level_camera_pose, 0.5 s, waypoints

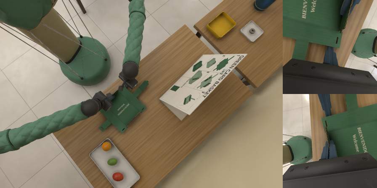R -177 955 134, 37 84 39, 72 0 -69, 1. L -88 964 206, -17 97 -17, -72 0 69, 0. Camera 1759, 0 99 16, 100 0 0
R456739283537584539572500431001 L478741302483597483428500569000

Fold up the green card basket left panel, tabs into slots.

R456739283537584539572500431000 L476738299472591470428501569000
